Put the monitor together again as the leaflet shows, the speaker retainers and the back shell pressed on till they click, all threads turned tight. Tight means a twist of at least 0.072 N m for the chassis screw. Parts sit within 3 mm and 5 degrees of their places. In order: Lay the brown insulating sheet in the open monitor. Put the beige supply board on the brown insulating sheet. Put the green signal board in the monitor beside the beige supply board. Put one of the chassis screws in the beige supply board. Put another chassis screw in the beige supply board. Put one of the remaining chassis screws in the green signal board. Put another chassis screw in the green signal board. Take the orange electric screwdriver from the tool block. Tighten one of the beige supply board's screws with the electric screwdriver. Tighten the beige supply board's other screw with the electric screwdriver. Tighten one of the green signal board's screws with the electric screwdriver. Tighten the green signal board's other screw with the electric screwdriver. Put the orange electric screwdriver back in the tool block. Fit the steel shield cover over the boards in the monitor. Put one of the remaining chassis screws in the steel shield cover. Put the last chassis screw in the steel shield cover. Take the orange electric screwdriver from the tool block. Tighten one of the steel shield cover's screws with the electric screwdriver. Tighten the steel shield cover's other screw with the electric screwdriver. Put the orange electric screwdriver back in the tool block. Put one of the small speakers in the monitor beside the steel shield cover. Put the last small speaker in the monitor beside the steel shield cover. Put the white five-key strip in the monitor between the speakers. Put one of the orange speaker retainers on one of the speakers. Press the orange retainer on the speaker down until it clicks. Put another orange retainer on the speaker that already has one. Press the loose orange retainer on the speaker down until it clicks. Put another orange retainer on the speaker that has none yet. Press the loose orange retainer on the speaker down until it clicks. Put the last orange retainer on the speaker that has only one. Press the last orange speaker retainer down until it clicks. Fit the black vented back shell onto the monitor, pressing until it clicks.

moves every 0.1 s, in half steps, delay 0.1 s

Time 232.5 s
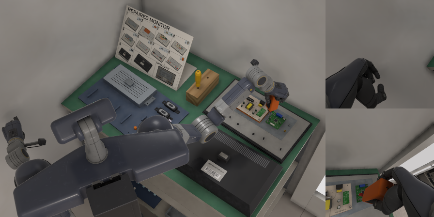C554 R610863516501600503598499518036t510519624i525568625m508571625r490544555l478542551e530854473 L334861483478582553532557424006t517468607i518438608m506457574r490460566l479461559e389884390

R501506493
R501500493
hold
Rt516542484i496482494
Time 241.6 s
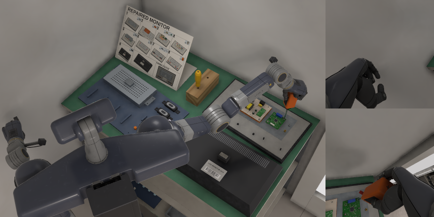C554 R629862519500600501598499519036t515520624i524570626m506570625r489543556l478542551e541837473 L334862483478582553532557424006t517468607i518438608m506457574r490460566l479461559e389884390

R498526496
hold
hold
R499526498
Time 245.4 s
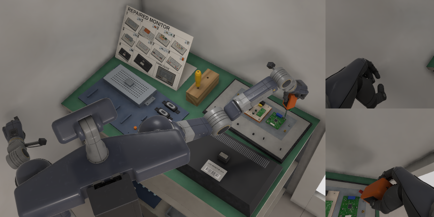C554 R629863518500600499590500544038t518517625i524570626m506570625r489543556l478542551e542838471 L334861483478582553531557424006t517468607i518438608m506457574r490460566l479461559e389884390

R496506497t500511498m500496499
Rt500510498r500499501
Rt500514498i499493499m500495499r500499502l501500501
Rt500527494i498488497m500490497l501500502
Rt502539487i498481495m499483494r500500501l500500501
R496504497498498501500t503543484i498479493m499481492r500501499l500500499
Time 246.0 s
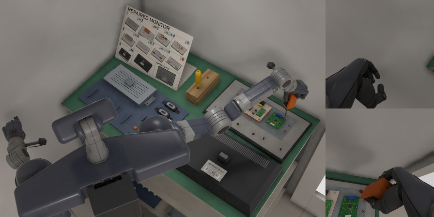C554 R629863518500600499590500544037t517519625i523570626m506570626r490542558l479541553e542837471 L334861483478582553531557424006t517468607i518438608m506457574r490460566l479461559e389884390

R496504497498496501500t503542484i498478493r500501498
R498502496499494503500
R498502496501492502500t502541484r500500498l500501499
R498500496500492500500
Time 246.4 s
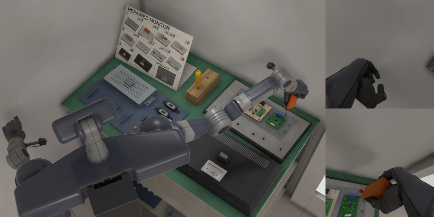C554 R629863518499600499588501547036t517520625i523570626m505570625r490543557l478541552e543837471 L334861483478582553531557424006t517468607i518438608m506457574r490460566l479461559e389884390

R496500497500494500500
R496498497500494500500
R498496496498494501500
R499488498499494503500
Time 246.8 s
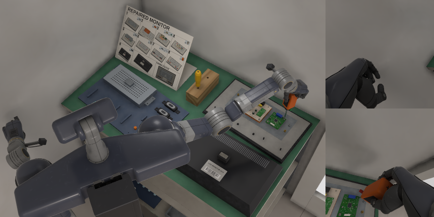C554 R629863518500600499586501552036t517520625i523570626m505570625r490543556l478542551e543837471 L334861483478582553531557424006t517468607i518438608m506457574r490460566l479461559e389884390

R499482498
R498480496t501541484
hold
hold
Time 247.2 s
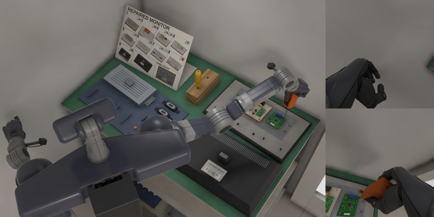C554 R629861518499600498585502553036t516520625i523570626m505570625r490543556l478542551e544835471 L334861483478582553531557424006t517468607i518438608m506457574r490460566l479461559e389884390

hold
hold
hold
R494482501
R485464505
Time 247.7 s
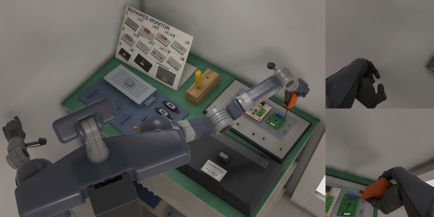C554 R629861518499600498585502553036t515520625i523570626m505570625r490543556l478542551e544835471 L334861483478582553531557424006t517468607i518438608m506457574r490460566l479461559e389884390

R466448521501496497500
R446442535500492500500
R428446548500490500500
R420454554500490500500
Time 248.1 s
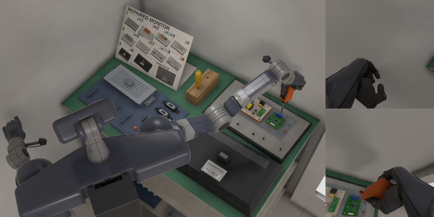C554 R622852523499600498583501556036t515520625i523570626m505570625r490543556l478542551e542834474 L334861483478582553531557424006t517468607i518438608m506457574r490460566l479461559e389884390

R415470559499490503500
R413482560499490503500
R411492560501490502500
R410494561501490502500
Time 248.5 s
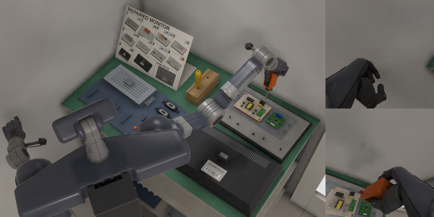C554 R605845536499600498579502562036t515520625i523570626m505570625r490543556l478542551e535836481 L334861483478582553532557424006t517468607i518438608m506457574r490460566l479461559e389884390

R410496561500490500500
R411496559500490500500
R411496559501490502500
R411496560501490502500
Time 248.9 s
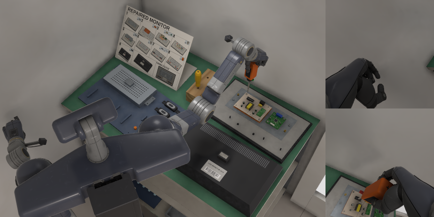C554 R585845550499600498574502567036t515520625i523570626m505570625r490543556l478542551e526840487 L334861483478582553531557424006t517468607i518438608m506457574r490460566l479461559e389884390

R411496560501490502500
R409496560500490500500
R409494560500492500500
R411494560501492502500
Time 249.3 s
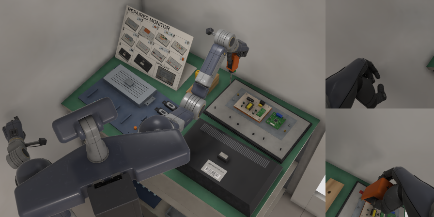C554 R566846564499600498568502573036t515520625i523570626m505570625r490543556l478542551e517840492 L334861483478582553531557424006t517468607i518438608m506457574r490460566l479461559e389884390

R416496556501490502500
R424498550500490500500
R448506534
R470512517501498502500
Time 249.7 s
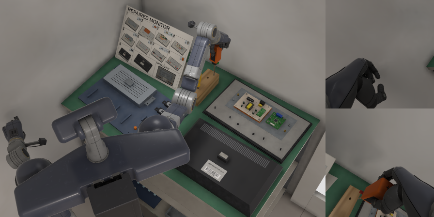C554 R548846577499600497563503577036t515520625i523570626m505570625r490543556l478542551e509837497 L334861483478582553531557424006t517468607i518438608m506457574r490460566l479461559e389884390

R488508503
hold
hold
hold
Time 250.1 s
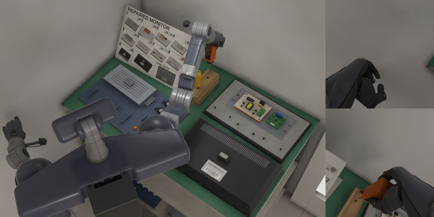C554 R544848580498600497563503578036t515520624i523570626m505570625r490543556l478542551e508837498 L334861483478582553531557424006t517468607i518438608m506457574r490460566l479461559e389884390

R494492492502498499500
R492488488504496498500
R489486487504496498500
R492486488502496499500
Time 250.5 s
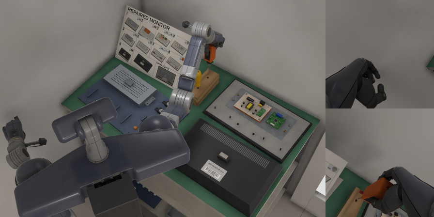C554 R543848579498600499562502579036t515520624i523570626m505570625r490543556l478542551e507839497 L334861483478582553531557424006t517468607i518438608m506457574r490460566l479461559e389884390

R494492492
hold
R498496496
hold
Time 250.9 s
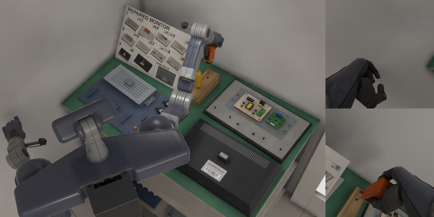C554 R542847578499600499560501580036t515520624i523570626m505570625r490543556l478542551e507840497 L334861483478582553531557424006t517468607i518438608m506457574r490460566l479461559e389884390

hold
R499504494502500499500
R501514493
R500518496
R501514497
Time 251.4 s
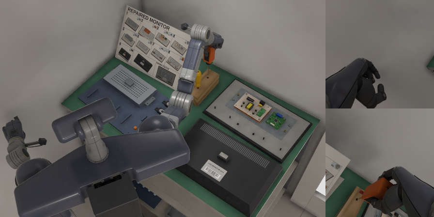C554 R542849578499600500560501580036t515520624i523570626m505570625r490543556l478542551e507841496 L334861483478582553531557424006t517468607i518438608m506457574r490460566l479461559e389884390

R498508496
R498498496
hold
hold
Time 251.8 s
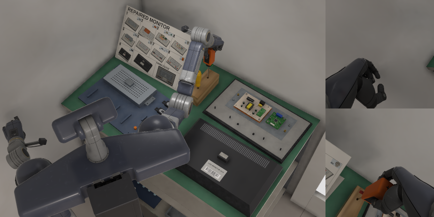C554 R542851578499600500560501580036t515520624i523570626m505570625r490543556l478542551e506843496 L334861483478582553531557424006t517468607i518438608m506457574r490460566l479461559e389884390

hold
R498498496
R496502497
R496504497
R496504497
